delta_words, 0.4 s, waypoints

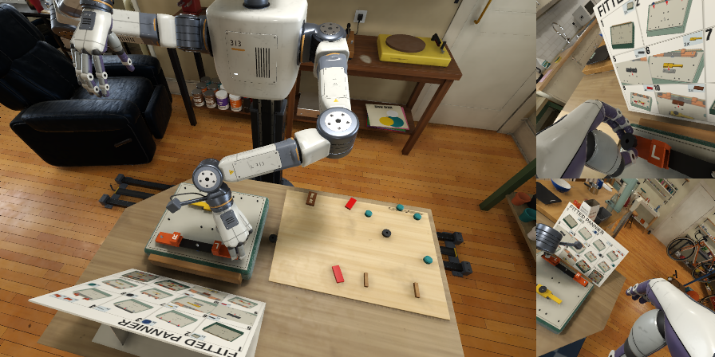R -371 321 571, 0 100 0, -21 0 -98, 96, tips 15 -12 123, 21 106 124, 4 106 125, -13 107 122, -28 104 102. L -102 652 278, -1 100 -1, -54 0 84, 19, tips 16 -31 124, 23 -65 125, 6 -65 125, -10 -42 56, -22 -42 51. Base. Camera 772, 0 78 62, 100 1 0

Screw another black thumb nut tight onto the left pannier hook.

R right 0 L left 1 down 10 tipaway 0 close 15t501489497i499506498m500506498r500499500l500500500 B500500500
